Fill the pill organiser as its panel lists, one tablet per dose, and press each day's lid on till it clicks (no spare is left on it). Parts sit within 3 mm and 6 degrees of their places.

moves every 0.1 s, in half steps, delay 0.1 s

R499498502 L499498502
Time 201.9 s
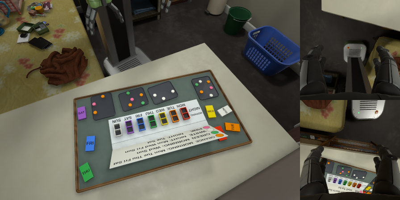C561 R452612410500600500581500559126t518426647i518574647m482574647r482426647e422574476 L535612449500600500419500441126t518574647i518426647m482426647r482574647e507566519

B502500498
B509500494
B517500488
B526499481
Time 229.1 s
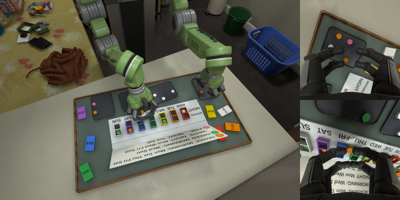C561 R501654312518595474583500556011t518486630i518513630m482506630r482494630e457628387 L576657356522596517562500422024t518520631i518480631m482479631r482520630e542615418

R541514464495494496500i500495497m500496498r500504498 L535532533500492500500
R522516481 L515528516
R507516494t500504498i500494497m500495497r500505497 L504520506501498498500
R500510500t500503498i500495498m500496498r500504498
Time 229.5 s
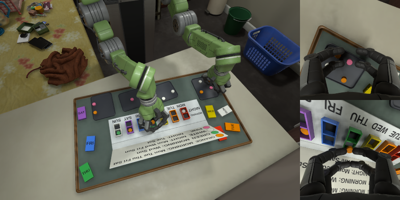C561 R509657305520594473581500559010t518486631i518513630m482506630r482494630e460627384 L583663361520596518566500425024t518520631i518480631m482479631r482520630e543619420

Rt500502499i500496499m500498499r500502499 L499502502
R497500501498500499500
hold
Ri500496498 L497498501
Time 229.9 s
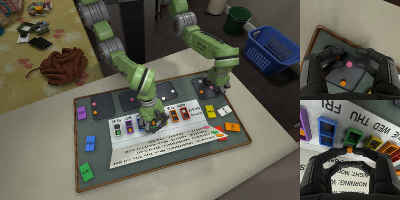C561 R509658305520594473581500559011t518486631i518513631m482506630r482494630e459628384 L583664362521596519566500425024t518520631i518480631m482479631r482520630e543620420

R499498502
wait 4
R497498501 L497498501
hold
R497500501
R497500501
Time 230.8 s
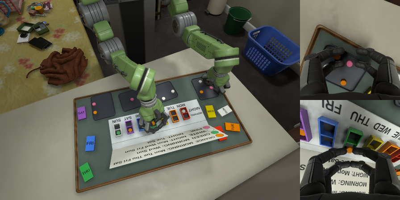C561 R509658305520594473581500559011t518486631i518513631m482506630r482494630e459628384 L583664361521596519566500425024t518520631i518480631m482479631r482520630e543620420

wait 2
Rt500501499i500498499m500499499r500501499
R497500501t500499500i500499500m500499500r500501500
Ri500501500m500501500r500499500
R499500504t500498500i500502500m500502500r500498500
Rt500498500i500503500m500503500r500497500
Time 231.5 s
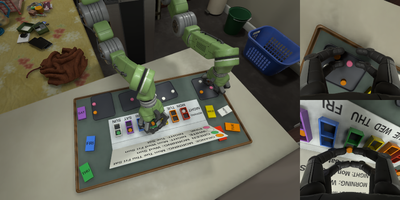C561 R509658305520594473581500559013t518485631i518514631m482507631r482493631e459628384 L583664361521596519566500425024t518520631i518480631m482479631r482520630e543620420

R499496502t500497500i500503500m500503500r500497500
R500488504t500492500i500508500m500512500r500488500
R503480514500502500500t500495500i500506500
R513478539502508501500t500498500i500503500
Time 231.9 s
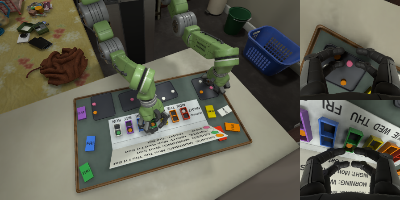C561 R509657306520594473581500559023t518479631i518519631m482514630r482486630e460627385 L583664361521596519566500425024t518520631i518480631m482479631r482520630e543620420

R524480567504514501500 L497498501
R530488589505518504500
R536498602505520504500
R536510597506520502500
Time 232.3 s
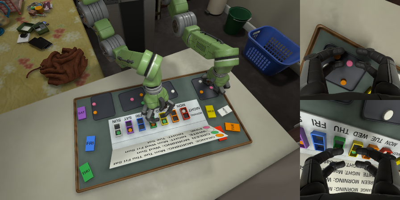C561 R514654321515595473587500550025t518479631i518520631m482520630r482480630e461629393 L583664361521596519566500425024t518520631i518480631m482479631r482520630e543620420

R531522582506518502500
R519534557506512502500
R511540534504506501500
R504532517
